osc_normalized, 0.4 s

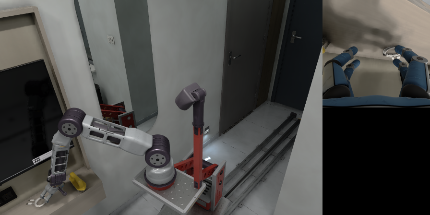R 637 -566 794, 11 -55 -83, 98 20 0, 86, tips 18 -51 146, 18 51 147, -18 51 147, -18 -51 147. Base. Camera 896 604 1916, -64 -56 -52, -62 78 -8

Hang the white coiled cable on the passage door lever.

[0.201, -0.105, 0.084, -0.006, -0.016, -0.377, -0.36, 0.000, 0.000, 0.000, 0.000, 0.000, 0.000, 0.000, 0.000, 0.000, 0.000, 0.000, 0.000, 0.000, 0.000, 0.000]
